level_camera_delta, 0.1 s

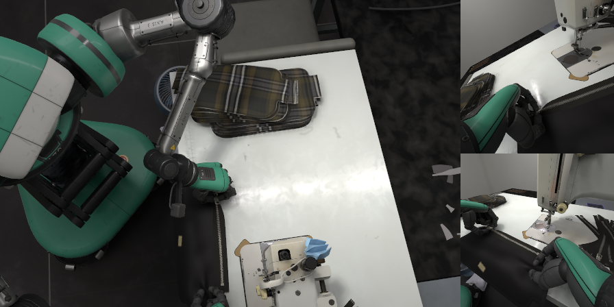R -48 1062 12, -17 82 55, 96 0 29, 1, tips 17 35 124, 16 58 125, 6 44 72, -10 40 65, -21 39 58. L -27 1076 233, 4 98 -21, -98 0 -19, 0, tips 18 -35 106, 19 -54 108, 7 -44 67, -10 -41 60, -21 -40 54. Camera 1076, 1 95 31, 100 -1 0

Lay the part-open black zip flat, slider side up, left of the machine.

R499504500500500501499t499500500i500499500r500500500l500499501 L500501500t500498499i500503499m500500500r500500500l500500500
